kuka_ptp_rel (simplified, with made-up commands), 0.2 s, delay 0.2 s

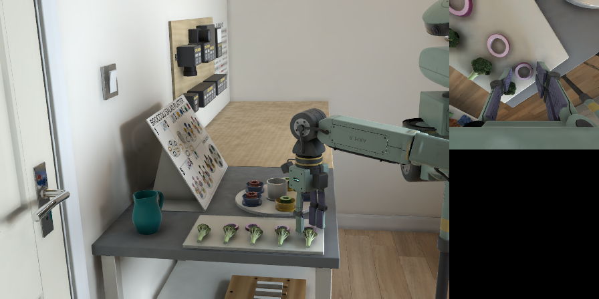R joints -94 105 73 123 69 96 16, 553 190 35, -1 0 -100, -74 -67 0, 46. Torso joints 534. Base. Camera 647 1368 545, 9 -96 -26, -100 -8 -3

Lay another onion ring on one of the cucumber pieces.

PTP_REL {A1 0.03, A2 -0.03, A3 0.02, A4 -0.01, A5 0.04, A6 0.04, A7 0.24}
